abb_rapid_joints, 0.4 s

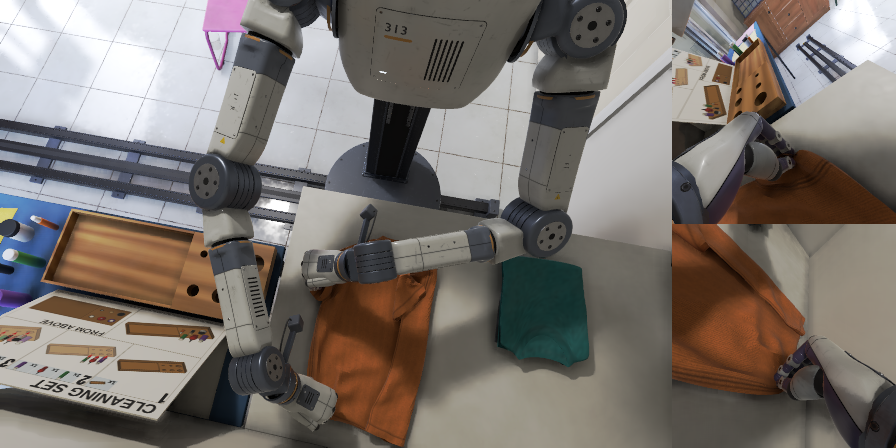R joints 63 15 -65 44 87 -54 -65, 708 -77 18, 18 -5 -98, 23 97 0, 0, tips 13 44 124, 21 48 125, 3 52 125, -12 47 122, -28 49 109. L joints 45 12 -68 92 58 -64 -20, 441 -119 20, 1 0 -100, -7 100 -1, 0, tips 15 -35 125, 22 -50 125, 4 -51 127, -13 -47 122, -28 -49 109. Torso joints 689. Base. Camera 600 -39 893, -29 -8 -95, -19 98 -2
T_ROB_R: MoveAbsJ [62.7,14.8,-65.0,44.4,86.9,-53.8,-65.2], vmax, fine, tool0;
T_ROB_R: g_MoveTo 0.0;
T_ROB_R: Set_thumb [13.2,43.7,123.8];
T_ROB_R: Set_index [20.5,47.9,124.7];
T_ROB_R: Set_middle [2.9,52.1,125.3];
T_ROB_R: Set_ring [-12.3,46.9,121.8];
T_ROB_R: Set_little [-28.0,49.4,109.2];
T_ROB_L: MoveAbsJ [45.0,11.7,-67.7,92.2,57.8,-63.8,-20.4], vmax, fine, tool0;
T_ROB_L: g_MoveTo 0.2;
T_ROB_L: Set_thumb [14.7,-35.2,125.1];
T_ROB_L: Set_index [21.8,-49.6,125.5];
T_ROB_L: Set_middle [3.8,-51.2,126.7];
T_ROB_L: Set_ring [-12.5,-47.1,121.7];
T_ROB_L: Set_little [-27.8,-49.2,109.2];
Set_torso [688.8];
Set_base [0.0,0.0,0.0];

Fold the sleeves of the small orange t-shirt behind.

T_ROB_R: MoveAbsJ [64.6,15.5,-66.8,48.1,83.5,-54.7,-59.1], vmax, fine, tool0;
T_ROB_R: Set_thumb [20.1,78.3,104.3];
T_ROB_R: Set_index [18.9,30.3,115.7];
T_ROB_R: Set_middle [4.8,40.6,119.5];
T_ROB_R: Set_little [-27.9,49.4,109.2];
T_ROB_L: MoveAbsJ [45.8,13.7,-65.6,95.7,60.4,-64.9,-20.1], vmax, fine, tool0;
T_ROB_L: g_MoveTo 0.0;
T_ROB_L: Set_thumb [19.9,-75.1,105.0];
T_ROB_L: Set_index [18.3,-28.7,115.7];
T_ROB_L: Set_middle [5.1,-38.7,119.4];
T_ROB_L: Set_ring [-12.4,-46.5,122.0];
T_ROB_L: Set_little [-27.7,-49.1,109.2];
Set_base [0.0,-0.1,0.0];
